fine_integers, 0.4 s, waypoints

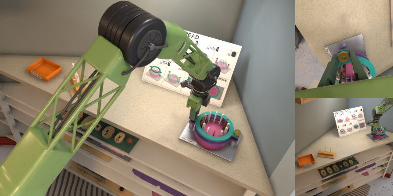R 938 -92 86, 0 0 -100, 99 15 0, 34. Camera 143 -464 1004, 56 45 -70, 66 -75 5
93779,-9179,8590,20451,23816,-51,3396

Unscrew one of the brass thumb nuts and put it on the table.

93799,-9218,8580,25520,18314,21,1496
